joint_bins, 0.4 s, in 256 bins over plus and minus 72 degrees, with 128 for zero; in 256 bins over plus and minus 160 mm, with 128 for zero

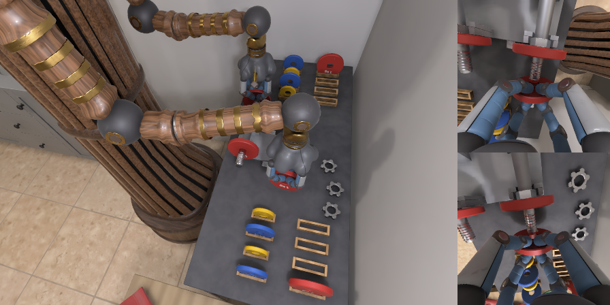R joints 8 9 -19 92 3 -100 65, 599 -165 917, 0 0 -100, 60 -80 0, 16, tips 0 -19 175, 17 -4 175, -3 17 175, -18 3 175. L joints 10 -12 -20 113 -4 -101 61, 438 157 916, 0 0 -100, -60 -80 0, 16, tips 0 19 175, 17 3 175, -3 -17 175, -18 -3 175. Torso joints 628. Base. Camera 583 -547 1621, -21 50 -84, 96 26 -9

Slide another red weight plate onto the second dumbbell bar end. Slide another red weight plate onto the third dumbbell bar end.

125 129 126 126 129 128 127 1 128 128 128 128 128 128 129 128 127 128 128 128 125 129 125 127 128 129 126 1 128 127 128 128 128 128 129 129 128 128 128 128 128 128 128 128
